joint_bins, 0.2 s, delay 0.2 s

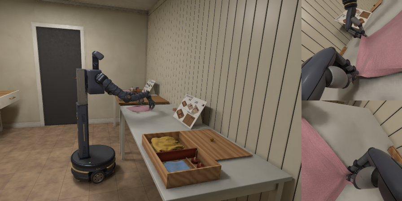R joints 47 19 -36 63 41 -62 -1, 691 -174 34, -4 2 -100, 93 36 -3, 0, tips 15 43 124, 22 51 126, 2 48 126, -12 47 122, -28 49 109. L joints 43 14 -32 50 96 -52 -87, 676 54 33, 31 -42 -85, -25 83 -50, 0, tips 13 -45 123, 22 -51 126, 2 -51 128, -13 -47 122, -28 -49 109. Torso joints 714. Base. Camera -378 -2128 605, 47 86 -21, 88 -47 4

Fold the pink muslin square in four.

128 128 128 128 128 128 128 1 128 128 128 128 128 128 128 128 128 128 128 128 128 128 128 128 128 128 128 128 128 128 2 125 158 140 130 104 136 127 109 132 128 117 128 127 117 129 128 128 128 128
